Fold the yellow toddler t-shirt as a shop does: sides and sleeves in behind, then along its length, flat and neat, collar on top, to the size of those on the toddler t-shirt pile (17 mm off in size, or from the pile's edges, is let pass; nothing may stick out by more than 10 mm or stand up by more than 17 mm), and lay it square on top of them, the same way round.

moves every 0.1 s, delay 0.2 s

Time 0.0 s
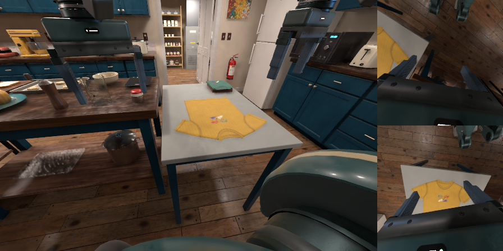C536 R564522341499600500413499451110e600485278 L460527317500600500413500451110e422485253 E471536

hold
B500499499
B501496497
B503492495
B505487492
B506483489
B507479486
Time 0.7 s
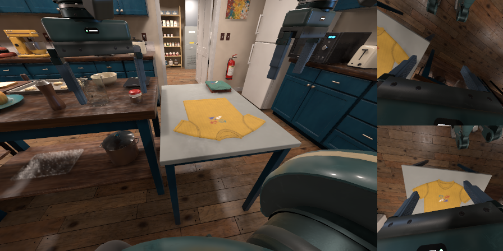C536 R564522341499600500413499451110e600485278 L460527317500600500413500451110e422485254 E471536

B508476483
B509473481
B510470480
B511468479
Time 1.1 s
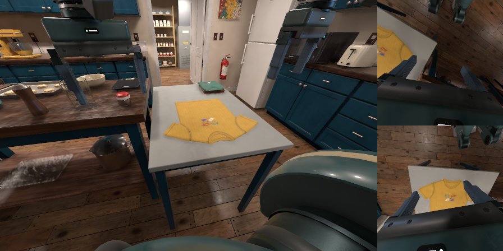C536 R564522341499600500413499451110e600485278 L460527317500600500413500451110e422485253 E471536

B512466477
B512464475
B512463475
B512462474
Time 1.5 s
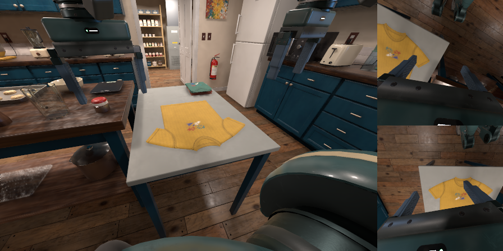C536 R564522341499600500413499451110e600485278 L460527317500600500413500451110e422485253 E471536

B513461474
B513462474
B512463475
B512464476
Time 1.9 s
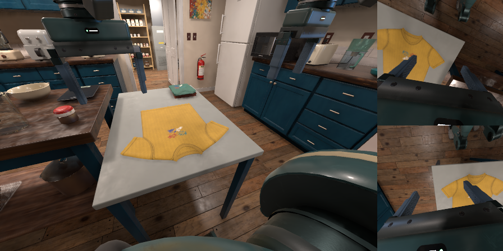C536 R564522341499600500413499451110e600485278 L460527317500600500413500451110e422485253 E471536

B512465477
B511467478
B510470479
B509473481
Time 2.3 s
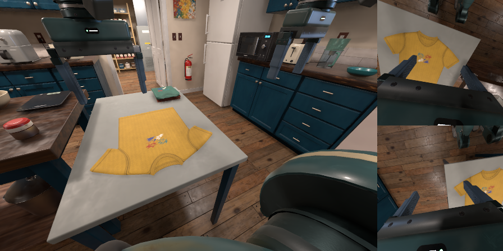C536 R564522341499600500413499451110e600485278 L460527317500600500413500451110e422485253 E471536

B508476483
B507479486
B506482488
B505486491
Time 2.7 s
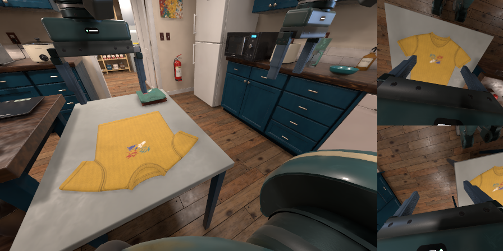C536 R564522341499600500413499451110e600485278 L460527317500600500413500451110e422485253 E471536

B503491494
B502496497
hold
hold
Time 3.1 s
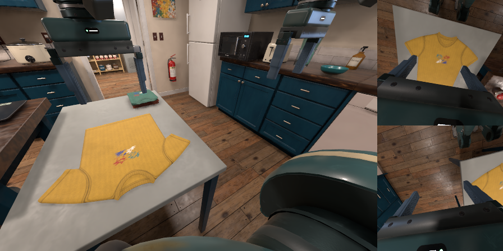C536 R564522341499600500413499451110e600485278 L460527317500600500413500451110e421485253 E471536

hold
hold
hold
E501501
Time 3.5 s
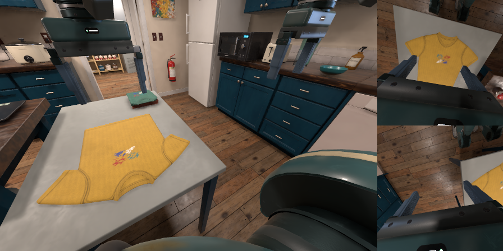C536 R564522341499600500413499451110e600485278 L460527317500600500413500451110e422485253 E471536

E516515
E544539
E575567
E594584
E593583
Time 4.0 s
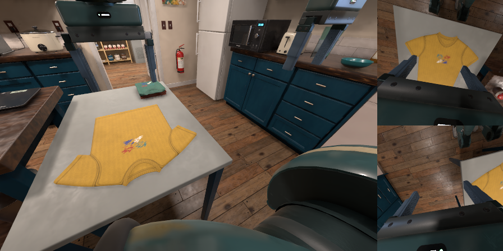C541 R575520335499600500408499460110e605483269 L469525321500600500408500460110e424484262 E477542

E571563
hold
hold
hold
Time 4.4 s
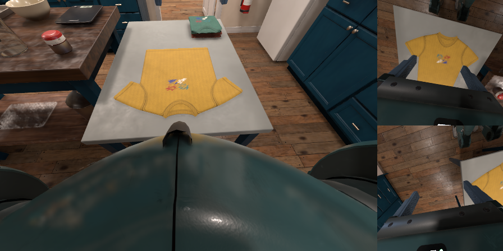C560 R608514306499600500400499496110e611478233 L504520331500600500400500496110e441478292 E498560

hold
hold
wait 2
L496504500500496500497
L492509500500491500491
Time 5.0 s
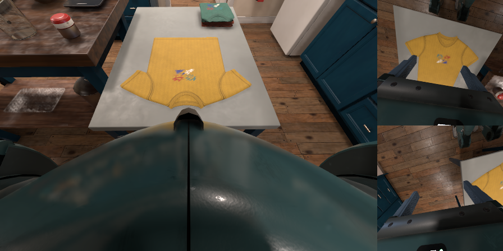C562 R610514303499600500400499499110e611477230 L507519332500600500400500499110e443477295 E500562

L487515500500487500500
L484519499500483500494
L482520499500481500500
L482520500500481500493
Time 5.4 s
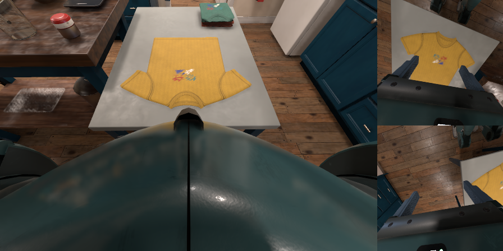C562 R610514303499600500400499499110e611477230 L503524332500600500401500484097e439477295 E500562

L482520500500481500500e484498495
L482520499500481500494e485498494
L482520499500481500500e485499495
L482521500500482500494e486500496
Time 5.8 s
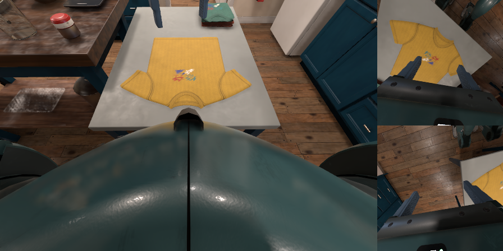C562 R611514303499600500400499499110e611477230 L495533331500600500410500456084e431477294 E500562

L482520500500482500500
L482520499500481500494
L482520499500481500500
L482520500500481500494
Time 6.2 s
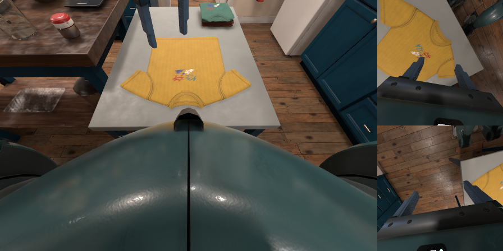C562 R610514303499600500400499499110e611477230 L488542331500600500426500433071e425477292 E500562

L482520500500481500500
L482520499500482500494e492499495
L482520499500482500500e491501497
L482520500500481500493e485509502
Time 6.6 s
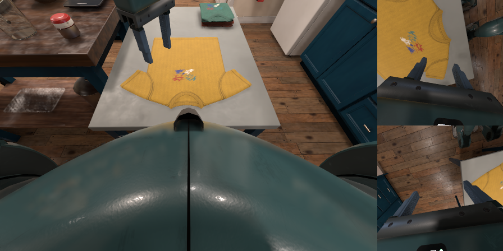C562 R610514303499600500400499499110e611477230 L480551331500600500448500414059e420478290 E500562

L482521500500481500500e480517506
L482521499500481500494e481516505
L482520499500481500500e482516504
L483519500500482500497e482518504
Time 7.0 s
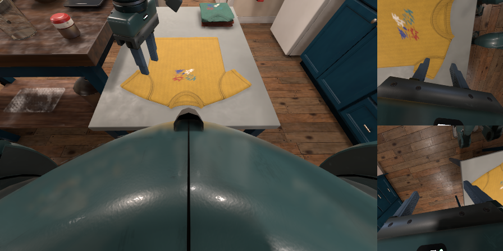C562 R611514303499600500400499499110e611477230 L472560331500600500475500403046e413481290 E500562

L486516500500486500500e486515503
L490512500500490500500e490510502
L495506499500494501500e494506502
Le498503501
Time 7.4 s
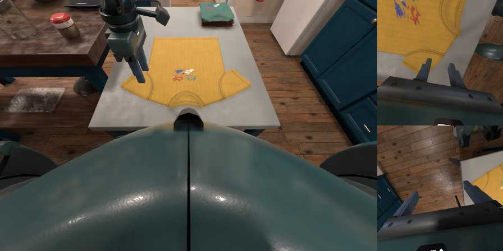C562 R611514303499600500400499499110e611477230 L466567330500600500497500400042e406488292 E500562

L500500500500500500500
hold
hold
R501501500
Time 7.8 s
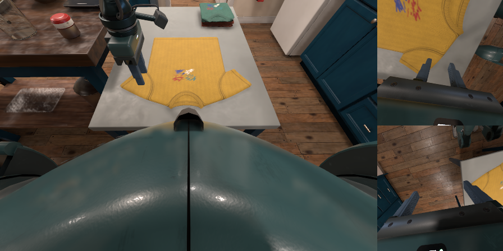C562 R611514303499600500400499499110e611477230 L464569330500600500502500400042e404490292 E500562

R502503500501499501500
R504505500503498503500
R505508499504497504500
R506512500505497505500
R507515501506495506500e513518491
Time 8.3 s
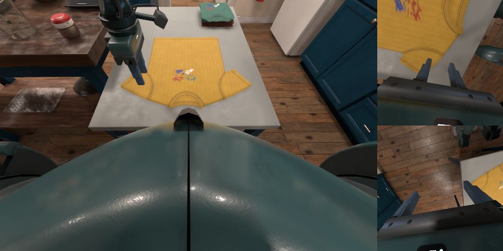C562 R611515303497600502400497498110e613479229 L464569330500600500502500400042e404490292 E500562

R506518503507494508500e515522491
R503521505509492509500e518528492
R500523509510490509500e520533494
R496524513511488509500e520536497
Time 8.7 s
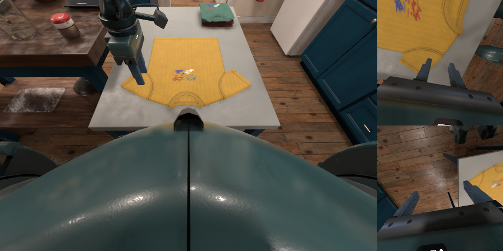C562 R614521303487599511401488490110e619487225 L464569330500600500502500400042e404490292 E500562

R490525517513487509500e519539501
R482524521514485509500e518540506
R475522525515482508500e517541513
R468522527513481508500e516543522
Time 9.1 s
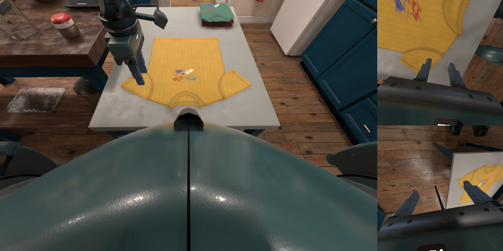C562 R613530308473594522406479474110e628503224 L464569330500600500502500400042e404490292 E500562

R462525527509481507500e514544531
R460530525503482506500e510538539
R458532521499483503500e506531545
R455531518497483500500e500529548
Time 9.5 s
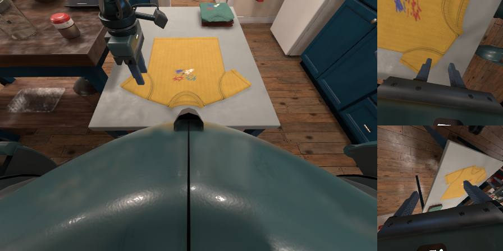C562 R601540318454584530420475446110e634521233 L464568330500600500502500400042e404490292 E500562

R452528517497482498500e495523552 Le500499500
R449524514497481496500e491514554
R448519512499480493500e486509554
R449517508500480491500e483504551
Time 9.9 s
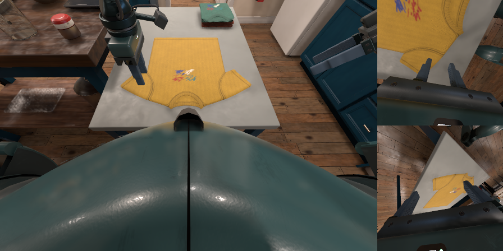C562 R579555328445582512441471425110e634534255 L464569330500600500502500400042e404490292 E500562

R452514506501481490500e479499549
R456511504502482488500e476493547
R460510502503483487500e476488541
R465508501504484487500e474486536 Le499500500
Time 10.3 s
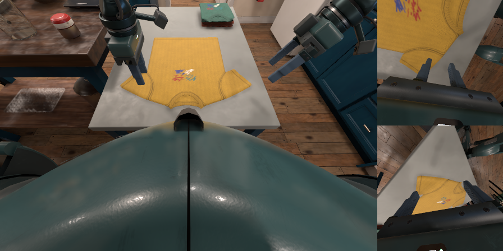C562 R557563331454589496462477410110e627536277 L464569330500600500502500400042e404490292 E500562

R470506500504485487500e475484531
R475506500504487487500e475483527
R479504500505489488500e477484522
R484503500505490489500e478484518
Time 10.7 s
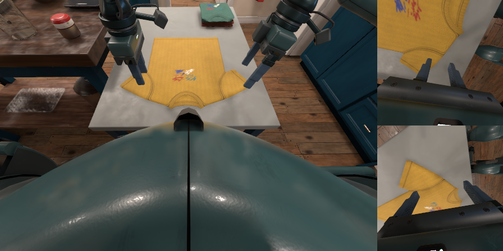C562 R542566332475596492482488402110e615530294 L464569330500600500502500400042e404490292 E500562

R487502500504492490500e480486515
R490502500504493492500e484489511
R493501501503495494500e487490508
R496501500502497496500
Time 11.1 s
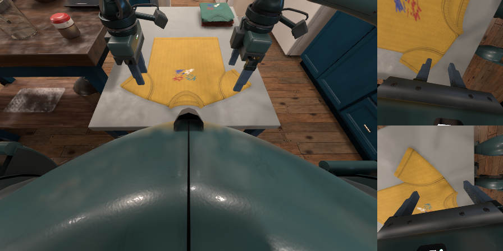C562 R534568331493600496496496400110e605523302 L464568330500600500502500400042e404490292 E500562

R498500500501498498500
hold
hold
E500497
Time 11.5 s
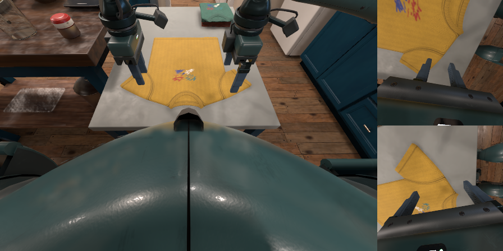C562 R532569332500600500502500400110e602520304 L464569330500600500502500400042e404490292 E500562

E500479
E500454
E500434
E500433
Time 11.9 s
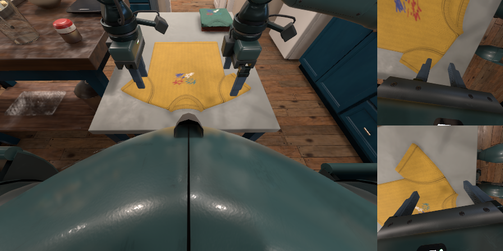C560 R532569331500600500502500400110e602521304 L464569330500600500502500400042e404491292 E500561

E500453
hold
hold
hold
